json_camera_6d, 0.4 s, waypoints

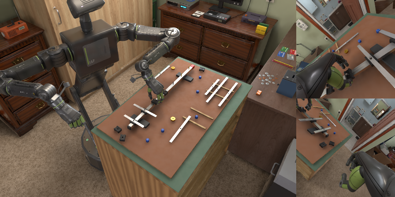R -359 133 1187, 3 71 70, 89 31 -34, 15, tips 18 26 107, 17 68 107, 6 43 74, -10 40 66, -21 39 60. L 42 8 1405, 3 72 70, -77 -43 47, 41, tips 15 -18 125, 24 -73 126, 6 -73 126, -10 -42 57, -22 -41 51. Base. Camera 1926, -3 -72 -70
{"right": {"position": [-0.359, 0.133, 1.187], "rotation": [0.459, -0.633, 0.624, 0.888, 0.306, -0.343], "gripper": 0.015, "thumb": [0.018, 0.026, 0.107], "index": [0.017, 0.068, 0.107], "middle": [0.006, 0.043, 0.074], "ring": [-0.010, 0.040, 0.066], "little": [-0.021, 0.039, 0.060]}, "left": {"position": [0.042, 0.008, 1.405], "rotation": [-0.635, 0.552, -0.540, -0.772, -0.427, 0.470], "gripper": 0.041, "thumb": [0.015, -0.018, 0.125], "index": [0.024, -0.073, 0.126], "middle": [0.006, -0.073, 0.126], "ring": [-0.010, -0.042, 0.057], "little": [-0.022, -0.041, 0.051]}, "base": [0.000, 0.000, 0.000]}

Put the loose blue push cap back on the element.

{"right": {"position": [-0.359, 0.133, 1.187], "rotation": [0.459, -0.633, 0.624, 0.888, 0.306, -0.343], "gripper": 0.015, "thumb": [0.017, 0.025, 0.107], "index": [0.017, 0.068, 0.107], "middle": [0.006, 0.043, 0.074], "ring": [-0.010, 0.040, 0.065], "little": [-0.021, 0.039, 0.060]}, "left": {"position": [0.015, 0.089, 1.294], "rotation": [-0.887, 0.339, -0.313, -0.461, -0.609, 0.645], "gripper": 0.047, "thumb": [0.015, -0.016, 0.125], "index": [0.023, -0.078, 0.126], "middle": [0.006, -0.078, 0.126], "ring": [-0.010, -0.040, 0.063], "little": [-0.021, -0.039, 0.058]}, "base": [0.000, 0.000, 0.000]}
